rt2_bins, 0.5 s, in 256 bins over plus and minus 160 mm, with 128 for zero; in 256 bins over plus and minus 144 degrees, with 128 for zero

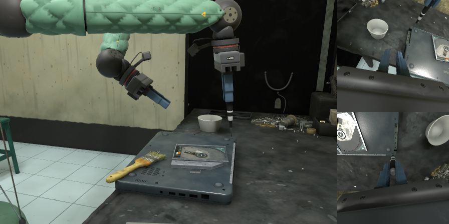R 1105 -38 142, 10 3 -99, -28 96 0, 14. L 912 22 99, 81 11 -58, 14 -99 0, 16. Camera 1162 -847 292, -26 94 -24, 96 27 0

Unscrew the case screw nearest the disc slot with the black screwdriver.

0 128 128 128 133 132 77 255 128 128 128 128 128 128 217
